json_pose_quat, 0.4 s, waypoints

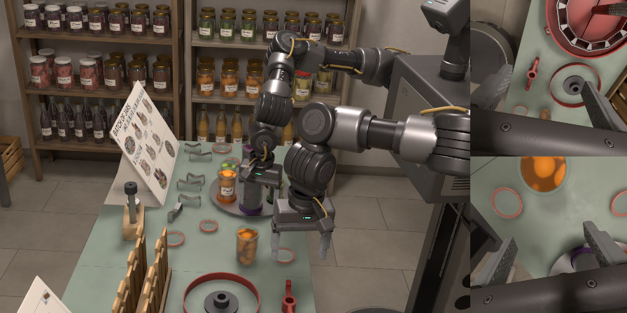R 521 0 155, -1 0 -100, 92 -38 -1, 84. L 503 389 299, 0 0 -100, 100 -1 0, 87. Base. Camera 741 1193 993, -11 -86 -50, -99 10 4
{"right": {"position": [0.521, 0.000, 0.155], "rotation": [0.004, -0.831, -0.556, 0.006], "gripper": 0.084}, "left": {"position": [0.503, 0.389, 0.299], "rotation": [0.001, -0.711, -0.703, 0.001], "gripper": 0.087}, "base": [0.000, 0.000, 0.000]}

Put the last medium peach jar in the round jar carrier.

{"right": {"position": [0.554, 0.072, 0.138], "rotation": [0.003, -0.831, -0.556, 0.001]}, "left": {"rotation": [0.001, -0.711, -0.703, 0.002]}}
